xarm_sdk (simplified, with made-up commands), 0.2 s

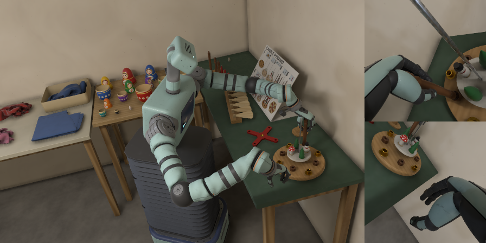R 574 -274 942, -1 0 -100, 72 70 0, 35, tips 12 15 104, 18 63 106, 4 63 105. L 655 73 945, -2 2 -100, -100 -1 2, 11, tips 12 -27 104, 17 -51 105, 3 -49 105. Base. Camera 674 -1178 1897, -37 74 -57, 93 34 -16
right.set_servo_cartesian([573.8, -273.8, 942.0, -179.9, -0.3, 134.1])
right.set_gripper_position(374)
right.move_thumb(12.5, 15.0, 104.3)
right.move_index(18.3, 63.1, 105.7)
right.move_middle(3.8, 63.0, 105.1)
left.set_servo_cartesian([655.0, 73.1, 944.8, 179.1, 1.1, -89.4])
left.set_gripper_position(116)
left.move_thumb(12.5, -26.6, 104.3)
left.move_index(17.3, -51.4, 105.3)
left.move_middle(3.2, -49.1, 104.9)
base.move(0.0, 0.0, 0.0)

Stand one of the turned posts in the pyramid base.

right.set_servo_cartesian([573.9, -273.9, 941.9, -179.8, -0.2, 134.1])
right.set_gripper_position(370)
right.move_thumb(12.5, 15.1, 104.3)
right.move_index(18.2, 63.1, 105.6)
right.move_middle(3.8, 63.1, 105.0)
left.set_servo_cartesian([654.7, 73.0, 941.5, 179.1, 1.0, -89.4])
left.set_gripper_position(0)
left.move_thumb(13.4, -39.7, 100.3)
left.move_index(17.7, -41.4, 102.5)
left.move_middle(3.9, -46.2, 103.8)
base.move(0.0, -0.1, 0.0)
